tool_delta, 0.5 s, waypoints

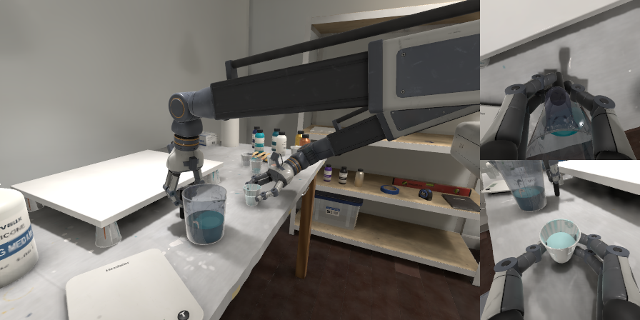R 50 321 726, -79 42 -45, -50 0 87, 39, tips 0 -27 146, 12 30 146, -12 27 146. L -143 282 603, -11 99 13, 77 0 64, 8, tips 0 13 145, 12 -13 146, -12 -13 146. Camera 353, 0 28 96, 100 -1 0

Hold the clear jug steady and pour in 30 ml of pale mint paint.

R543498482500500500485t500508498i500492499m500494499 L500500499500500498492t500492497i500506498m500506498
